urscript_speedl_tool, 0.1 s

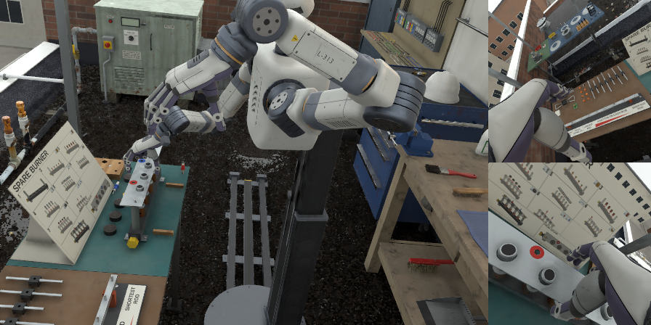R -267 823 1260, -1 100 -1, -100 -1 0, 81, tips 15 -1 124, 24 94 126, 6 95 126, -10 41 64, -22 40 58. L -65 337 674, 0 100 0, 99 0 13, 96, tips 15 12 123, 21 -106 124, 4 -106 125, -13 -107 122, -28 -104 102. Base. Camera 1832, 5 52 86, 99 -10 0

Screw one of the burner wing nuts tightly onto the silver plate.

speedl(in_tool([-0.002, 0.000, -0.100, 0.00, 0.00, 0.00]), a=5) # right
rq_move(40) # right
set_thumb([0.000, 0.000, 0.000]) # right
set_index([0.000, 0.000, 0.000]) # right
set_middle([0.000, 0.000, 0.000]) # right
set_ring([0.000, 0.000, 0.000]) # right
set_little([0.000, 0.000, 0.000]) # right
speedl(in_tool([0.000, 0.000, 0.000, 0.00, 0.00, 0.00]), a=5) # left
rq_move(0) # left
set_thumb([0.000, 0.000, 0.000]) # left
set_index([0.000, 0.000, 0.000]) # left
set_middle([0.000, 0.000, 0.000]) # left
set_ring([0.000, 0.000, 0.000]) # left
set_little([0.000, 0.000, 0.000]) # left
set_base([0.000, 0.000, 0.00])
